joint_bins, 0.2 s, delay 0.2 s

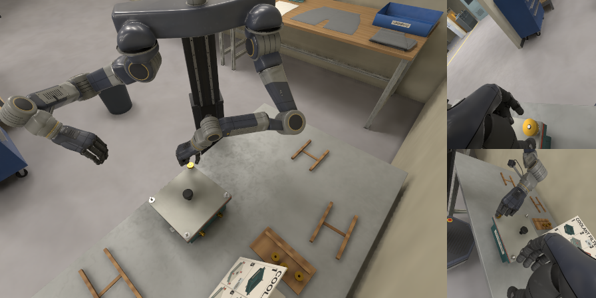R joints 107 70 -69 95 110 -109 -80, 267 -436 322, 0 -1 -100, 26 97 -1, 40, tips 15 19 124, 21 74 126, 4 74 125, -13 75 122, -28 76 109. L joints 10 43 -89 99 57 -63 -25, 239 -136 147, 1 0 -100, 31 95 1, 26, tips 15 -19 124, 15 -75 125, 6 -44 74, -10 -40 66, -21 -39 60. Torso joints 753. Base. Camera 855 -88 916, -64 10 -76, 22 97 -5

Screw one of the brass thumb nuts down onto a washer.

128 128 128 128 128 128 128 106 128 128 128 128 128 128 128 128 128 128 128 128 128 128 128 128 99 127 139 62 109 191 69 128 128 128 128 128 128 128 128 128 128 128 128 128 128 128 128 128 128 128
